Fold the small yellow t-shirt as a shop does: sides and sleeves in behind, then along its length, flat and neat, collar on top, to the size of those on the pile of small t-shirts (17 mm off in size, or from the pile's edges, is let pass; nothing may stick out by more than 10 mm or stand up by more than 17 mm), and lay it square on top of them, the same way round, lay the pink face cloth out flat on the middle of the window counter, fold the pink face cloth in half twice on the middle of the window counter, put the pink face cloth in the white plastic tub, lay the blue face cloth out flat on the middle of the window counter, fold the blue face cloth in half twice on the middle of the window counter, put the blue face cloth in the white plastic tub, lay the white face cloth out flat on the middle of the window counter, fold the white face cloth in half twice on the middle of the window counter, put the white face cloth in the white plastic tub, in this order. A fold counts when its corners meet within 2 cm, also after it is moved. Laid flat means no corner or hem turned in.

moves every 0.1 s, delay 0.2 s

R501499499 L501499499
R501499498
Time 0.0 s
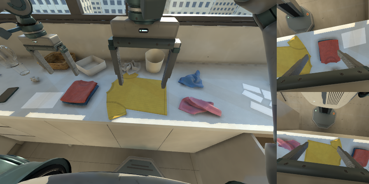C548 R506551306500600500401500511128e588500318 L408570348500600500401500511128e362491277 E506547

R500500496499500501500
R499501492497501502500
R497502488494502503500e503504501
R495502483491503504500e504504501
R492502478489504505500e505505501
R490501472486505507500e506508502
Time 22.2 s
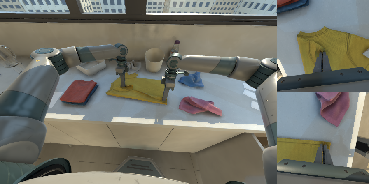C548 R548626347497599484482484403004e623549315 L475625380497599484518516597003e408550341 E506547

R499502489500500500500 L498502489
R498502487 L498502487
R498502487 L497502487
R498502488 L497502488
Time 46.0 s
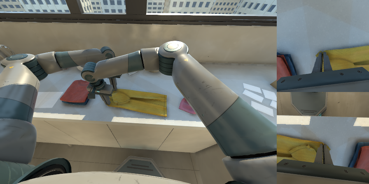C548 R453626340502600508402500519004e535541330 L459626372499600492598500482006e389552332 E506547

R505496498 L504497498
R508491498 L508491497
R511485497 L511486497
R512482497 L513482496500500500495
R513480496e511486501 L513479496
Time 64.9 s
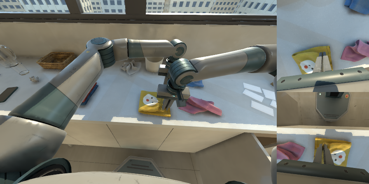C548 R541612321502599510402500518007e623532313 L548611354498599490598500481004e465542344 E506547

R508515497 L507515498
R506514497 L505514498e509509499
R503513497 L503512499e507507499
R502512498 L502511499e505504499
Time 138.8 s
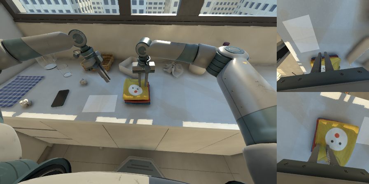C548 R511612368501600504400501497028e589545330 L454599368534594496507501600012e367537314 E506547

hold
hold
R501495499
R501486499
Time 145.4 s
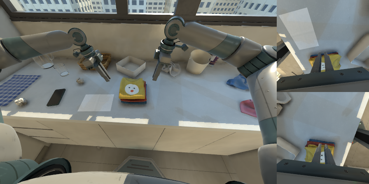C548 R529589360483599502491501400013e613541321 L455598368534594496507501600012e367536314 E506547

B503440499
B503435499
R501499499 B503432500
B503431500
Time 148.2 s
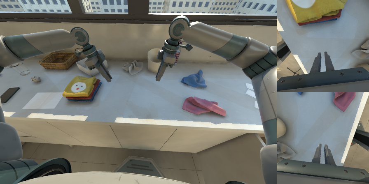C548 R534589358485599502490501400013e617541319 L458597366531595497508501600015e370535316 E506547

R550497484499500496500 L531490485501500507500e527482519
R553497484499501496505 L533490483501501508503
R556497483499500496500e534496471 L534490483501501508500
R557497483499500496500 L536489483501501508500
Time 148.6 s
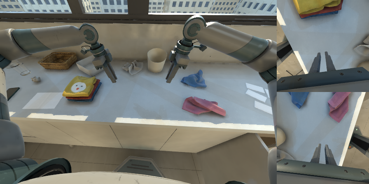C548 R550588353488599502490501400023e628541312 L468594361523597498508500600022e376531321 E506547

R557497483499500495500 L535490483501501508500
R556497483499500495504 L534490483501501508505
R553497483500501496500 L532491483501501508500
R550497484500501496500 L531491484501500507500e542480515
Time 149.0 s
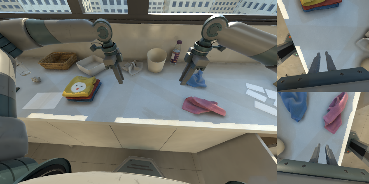C548 R569588348493600501490500400027e639540301 L479591356513599499509500600027e388524328 E506547

R546497486500500496500 L529491485501500507500
R542497487499500496503 L526492487500500506503
R537498489 L522493489500501505500
R530498491499500497500 L518494491500501504500
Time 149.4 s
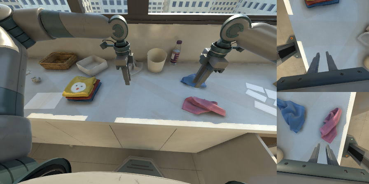C548 R585587343497600501490501401030e649541290 L490588351505600500510500600030e402517333 E506547

R519498493 L511496493
R509498496
hold
hold
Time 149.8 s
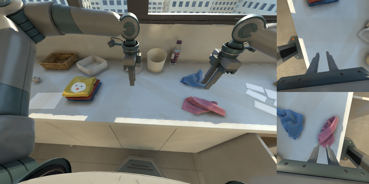C548 R595587340500600500490500401029e653541283 L495587348500600500511500599030e411513335 E506547

hold
hold
hold
hold
R498499499
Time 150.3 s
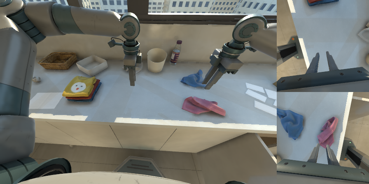C548 R596587340500600500490500401029e653541283 L496587348500600500511500599030e412513335 E506547

R497499499 L498499499
hold
hold
hold
hold
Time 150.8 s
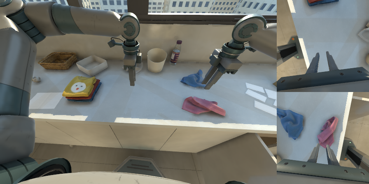C548 R595587340500600500490500401029e653541283 L496587348500600500511500599030e412513335 E506547

R501498499501500501500 L507500497500497500500
R503498498501500502503 L515500495500494500500
R506497498 L523500492500491500500
R508498497500500503500 L527500491500490500500
R508497497500500503500 L530501490500489500500e531493505
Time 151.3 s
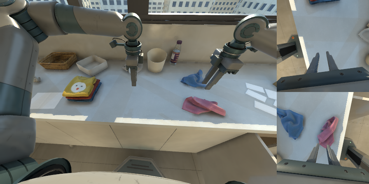C548 R596587340499600500490500401032e654542282 L499587347500600500507500600030e414513336 E506547

R508497497500500504504 L532502489500487500500
R508497497501500504500 L534503489500486500500
R509497497501500504503 L536504488501485500500
R510496497501500504500 L539506488501485500500
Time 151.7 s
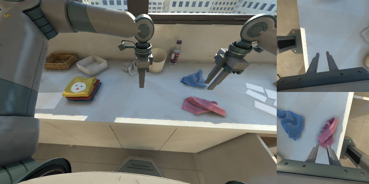C548 R599586340495600500490500401036e656542279 L509587344500600500493500600030e423510338 E506547

R510496497500500505500 L541507488500484499500
R511496497500500505500 L542509488500483499500e544500502
R511496497500500505505 L542510488500482499500e545500501
R512496496501500505500 L543511489500482500500e546500499
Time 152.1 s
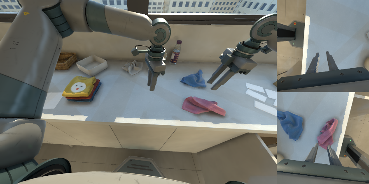C548 R602585339490599501490500401039e658543274 L522590340499600500475500597030e437509339 E506547

R512496496501500505503 L543512489500482499500
R512497496501500505500 L543514489500482499500
R512496496501500505503 L543514490501481499500
R511496497501500505500 L542515491501481500500
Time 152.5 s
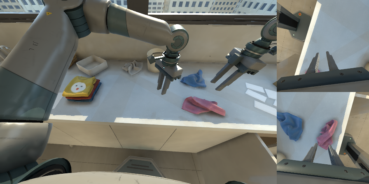C548 R607584338484599502490500401047e660544269 L537594337499600500455500589030e452509339 E506547

R512496497501501505500 L541515492500482500500e546509493
R511496496500500505500e505500488 L540516492500483499500e544509492
R511496496500500505504 L539516494500483499500
R511496497500500505500 L536517495501484499500
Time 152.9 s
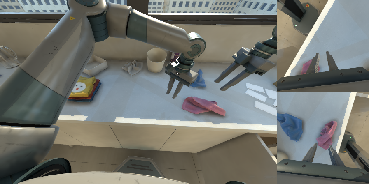C548 R611583337477597503489500401050e662545264 L552599334499600500437500577030e467511337 E506547

R510496497501500505500 L534518495501485499500
R509497497501500504500 L532520496501486499500
R509497497501500504504 L530522496500487500500
R507497497500500503500 L526523496500488500500
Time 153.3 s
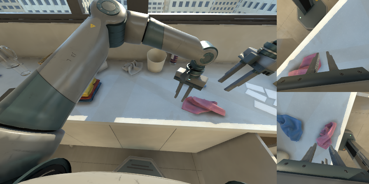C548 R615583336472596503490500401054e664545260 L564605332500600500423500564030e480515334 E506547

R507497497500500503500 L523524497500489500500
R506497498500500503500 L520522497501490499500
R505497498 L517519497501492499500e521515493
R503498498 L511512498501494499500e515508494
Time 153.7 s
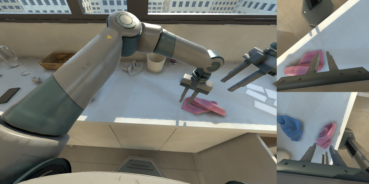C548 R618582336468595503490500401058e664546257 L573614332499600499415499552030e491521331 E506547

hold
L501501499
hold
hold
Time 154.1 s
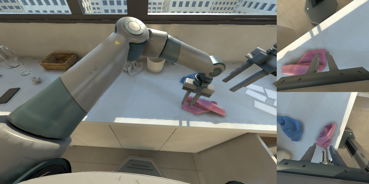C548 R619582335466594503490500401058e665546256 L577618331500600500412500547030e496525330 E506547

L501502498
L503506497
L504510496
L503512496
L502513497
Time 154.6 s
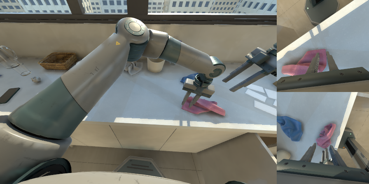C548 R619582335466594503490500401058e665546256 L578619331500600500412500547030e497525329 E506547

L500513498
L500512499
L499510499
L499506499
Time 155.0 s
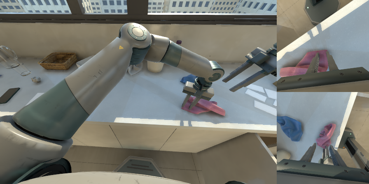C548 R619582335466594503490500401058e665546256 L579624330500600500412500547030e498528329 E506547

hold
hold
hold
L500502499499500500496
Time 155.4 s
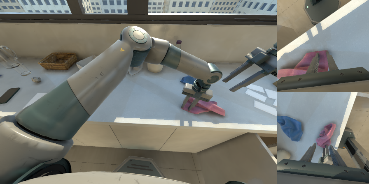C548 R619582335466594503490500401058e665546256 L579626330500600500412500547030e499530329 E506547

L500502498
L501502498500500500496
L502501497e505508499
L502501497500500500496
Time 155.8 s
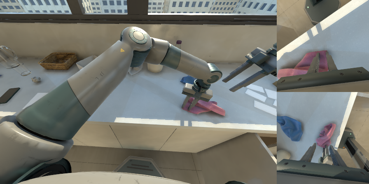C548 R619582335466594503490500401058e665546256 L580626330500600500412500547022e499531330 E506547

L502502497
L502502497500500500496
L502502497
L502502497500500500496
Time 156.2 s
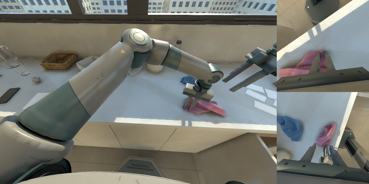C548 R619582335466594503490500401058e665546256 L581626330500600500411500547015e499532329 E506547

L502502497
L502502497500500500497
L502502497
L501501498500501500497
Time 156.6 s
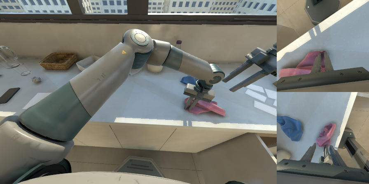C548 R619582335466594503490500401058e665546256 L581626329500600500411500546008e500532329 E506547

hold
hold
hold
R499499499500500502500 L498494499
R499499499501500503500 L497486500
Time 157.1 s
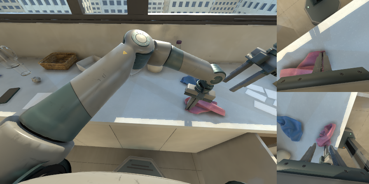C548 R619582335466594503490500401058e665546256 L582626329500600500412500547005e501532328 E506547

R499499499501500504500 L495478501
R499498499501500504500 L493473501
R498498499501500505500 L492469501
R498498499501500505500 L492468502
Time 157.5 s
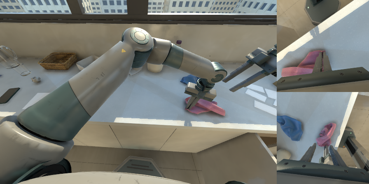C548 R619582335464593504490500401058e665546255 L581623329500600500412500547005e499530329 E506547

R499499499500500505500 L491467503e493481499
R499499499500500505503 L489466503
R497499499500500505500 L487464504500503499500
R496499499501500505500 L485463504501506497500
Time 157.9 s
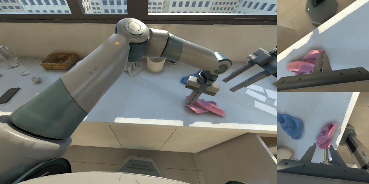C548 R619582335458591505490500401058e665547254 L579612330500600500412500547005e496524329 E506547

R494499500501500505500 L482462505502509496500
R492499500501500505500 L479461505502511496500
R491500500501500505500 L476461506502511496500e468478506
R489500499500500505500 L474460506502512496500e464479506
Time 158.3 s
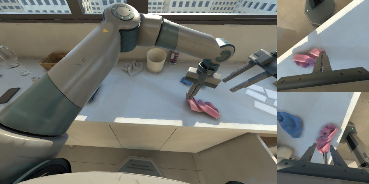C548 R618582335453588505490500401061e666548253 L575600332502600501415502552005e489516331 E506547

R487500500500500506500 L472460507502512495500e462479505
R485500500500500506503 L470459507502512495500
R483500501501500506500 L467459508502512495500
R481501501501500506500 L466459508502512496500
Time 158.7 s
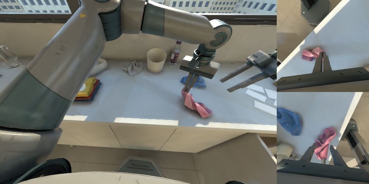C548 R615582336448585505490500401061e666549252 L567587334508600503423504563004e476508333 E506547

R479501501501500506500 L465460508502513496500
R478502501501500507500 L464461508502513496500
R476502501501500507500 L464462508502513495500
R473502501501500507500e499502503 L464464508503513495500e456492500
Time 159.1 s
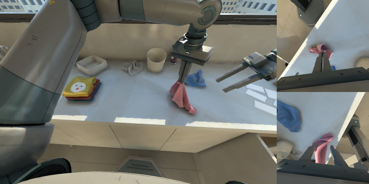C548 R610583336442581506490500401064e666550252 L556573338514599504433507574004e461503334 E506547

R471502501501501506500 L464465508504514495500
R470501502501500506503 L465467508505515496500
R469502502501500506500 L465468508506516496500
R467502502500500506500 L465469509506516496500
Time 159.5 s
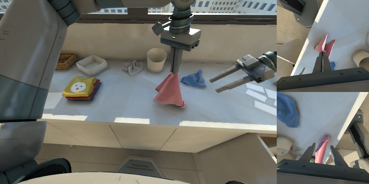C548 R601584337435576507490500401064e666551252 L544561341521598505445508583004e445500335 E506547

R466503502500500506500 L465470509506515497500
R465503502500500506500 L465471508506515497500e463500495
R465502502501500506500 L465472508506515497500e464501494
R465502502501500506500 L466474507506515496500e465503494
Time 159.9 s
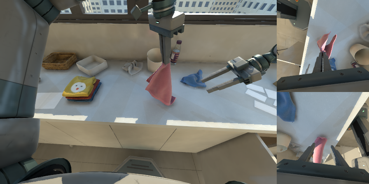C548 R591585338430572507490500401067e666553255 L533551344526596507462504592004e431499334 E506547

R465503502501500506500 L467476507505514496500
R465503503501500505500 L468477507505513497500
R466503502501500505500 L469479507505512497500
R466503502501500505500e495503514 L470480507505512497500
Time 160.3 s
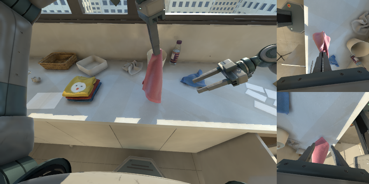C548 R580586340426566508490500401067e665555258 L522542347532594508479499598004e419500332 E506547

R467502501501500504500e495503514 L471482506504511497500
R469502502500500504503 L472483506504511497500
R470502502500500504500 L474485505504510498500
R472502502500500504500 L476486505504509498500
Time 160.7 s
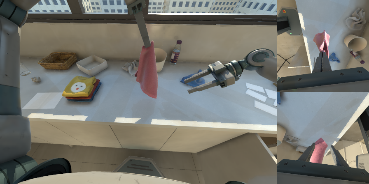C548 R568587341422562508490500401067e663556262 L512535350537593508493494600004e409502330 E506547

R474502502 L478488504503508498500
R477501501501500503500 L481489504503507498500e485504496
R483500500 L486493502502505499500
R491500499
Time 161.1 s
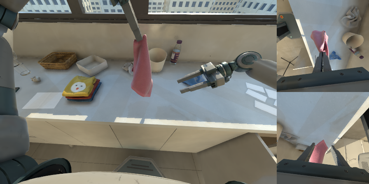C548 R559588342420559508490500401070e661558267 L504530352540591508503490599004e402504328 E506547

hold
hold
hold
L499499499
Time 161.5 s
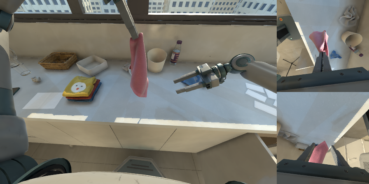C548 R555589342418557508490500401070e661559268 L501529353541591508507488599004e400505327 E506547

hold
hold
hold
hold
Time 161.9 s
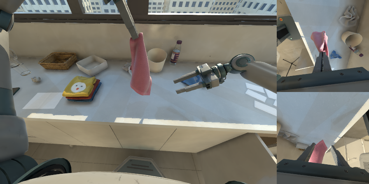C548 R555589342418557508490500401070e661559268 L501529353541591508507488599004e400505327 E506547

hold
hold
hold
hold
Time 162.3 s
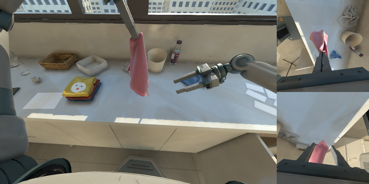C548 R555589342418557508490500401070e661559268 L501529353541591508507488599004e400505327 E506547

hold
hold
hold
hold
